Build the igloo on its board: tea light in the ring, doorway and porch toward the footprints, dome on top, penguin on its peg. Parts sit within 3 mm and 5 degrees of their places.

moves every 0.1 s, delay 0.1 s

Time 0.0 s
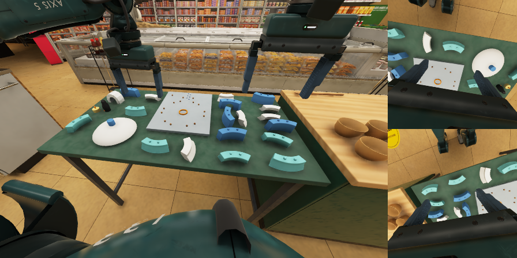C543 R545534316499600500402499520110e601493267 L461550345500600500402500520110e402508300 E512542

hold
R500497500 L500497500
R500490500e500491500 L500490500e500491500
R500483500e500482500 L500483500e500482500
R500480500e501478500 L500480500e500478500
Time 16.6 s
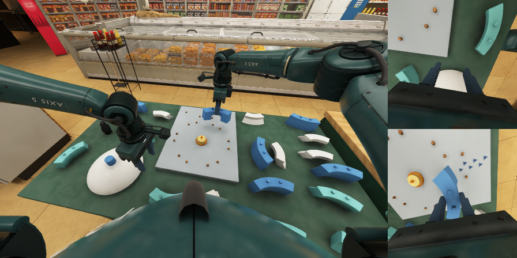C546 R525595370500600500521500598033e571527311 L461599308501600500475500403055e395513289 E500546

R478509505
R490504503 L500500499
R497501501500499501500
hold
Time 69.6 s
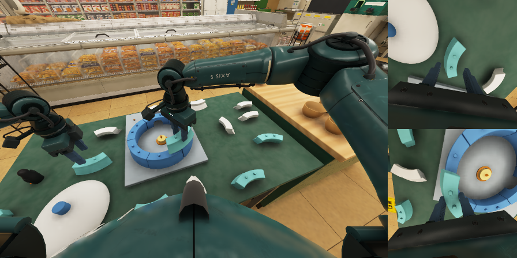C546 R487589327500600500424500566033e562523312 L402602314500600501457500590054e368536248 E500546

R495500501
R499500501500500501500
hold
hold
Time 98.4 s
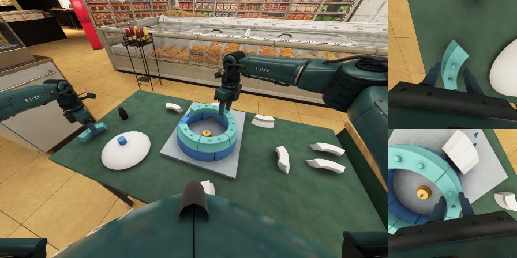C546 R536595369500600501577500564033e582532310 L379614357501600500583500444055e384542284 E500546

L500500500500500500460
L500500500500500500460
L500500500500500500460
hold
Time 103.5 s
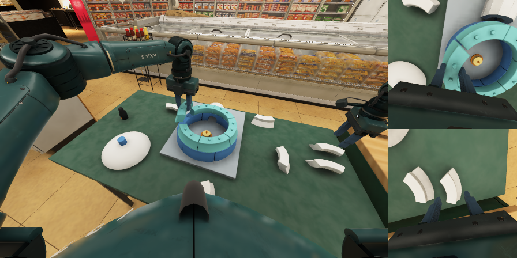C546 R646601333500600501540499592055e633537259 L491584362500600501594500465033e436525311 E500546

R500504500 L502520500
R500510499 L503516499
R499519498 L502513499
R499525497500501500500 L501509499
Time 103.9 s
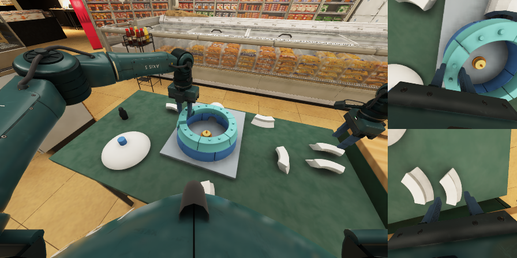C546 R646604333500600501540499592055e633538260 L491592362500600501594500465033e436529312 E500546

R499523498 L501507500
R500518499 L500506500
R500511500 L500504500
R500505500 L500502500
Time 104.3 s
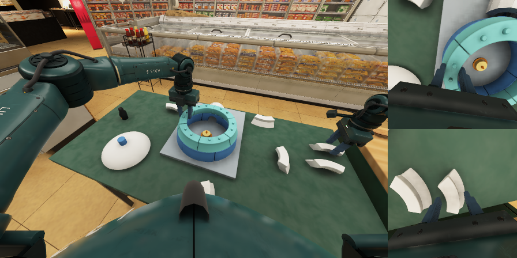C546 R646613333500600501541500591055e633540260 L491596362500600501594500465033e436531312 E500546

R500502500 L500502500
hold
hold
R500500500500500500460
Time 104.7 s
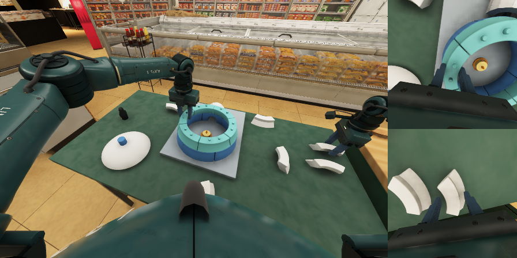C546 R646614333500600501541499591055e633540261 L492596362500600500594500465033e436531312 E500546

R500500500500500500460
R500500500500500500460
R500500500500500500460
R500500501500500500466
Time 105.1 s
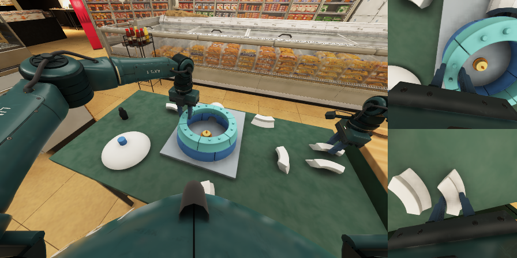C546 R646614333500600501541499591033e633540261 L492596362500600500594500465033e436531312 E500546

hold
R500500500
hold
hold
hold
L500500500
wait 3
L500500500500500500516
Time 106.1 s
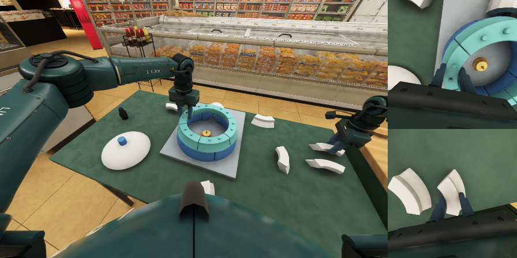C546 R646614333500600501541499591032e633540261 L492596362500600501594500465033e436531312 E500546

hold
hold
hold
R500499500
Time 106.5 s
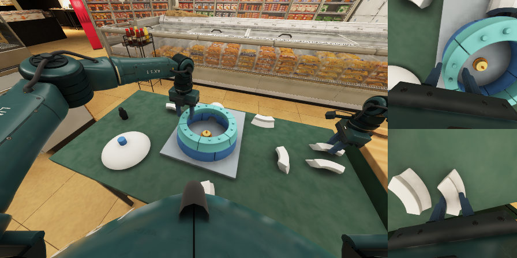C546 R646614333500600501541499591032e633540261 L492596362500600500594500465049e436531312 E500546

R500496500 L500498500
R500488500 L499492499
R500476500 L497483496
R498465501 L494479489
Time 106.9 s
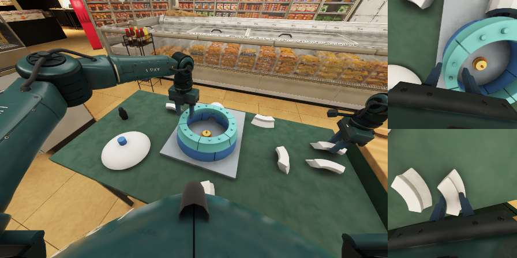C546 R646611332500600501541499591032e633540260 L491593361500600501594500465049e436530312 E500546

R493459503 L487482478499499500500
R485461505 L480489468499499500506
R472471509 L476497461
R460482513500499500500 L474504457499499500500
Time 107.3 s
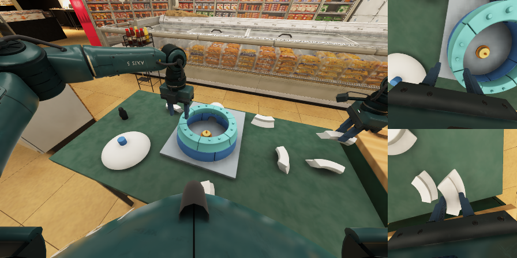C546 R641594334500600501541499591032e633537259 L485587351500600501594500466055e426525309 E500546

R453489516 L473510455
R451492517e492491520 L474513456499499501500
R449493517500499500500e490490523 L474516456
R449492516500499500500e489494524 L474517457499499500500
